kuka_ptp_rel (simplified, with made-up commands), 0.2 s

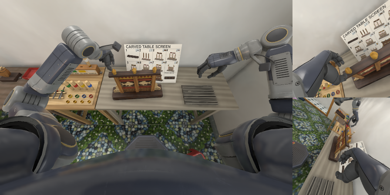R joints 70 71 -62 84 107 -98 -64, 439 -310 308, 1 9 -100, 17 98 9, 33, tips 14 23 124, 23 71 125, 6 71 125, -10 40 66, -21 39 60. L joints 49 72 -68 111 48 -94 52, 503 193 315, 1 -1 -100, -100 -7 -1, 32, tips 15 -24 124, 24 -70 125, 6 -70 125, -10 -40 65, -21 -39 59. Torso joints 646. Base. Head 0 62. Camera 98 -1 708, 47 0 -88, 0 -100 0

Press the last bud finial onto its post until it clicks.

R: GRIP(32.5)
L: PTP_REL {A1 2.51, A2 2.14, A3 3.97, A4 1.91, A5 4.34, A6 -2.87, A7 -1.58}
L: GRIP(31.9)
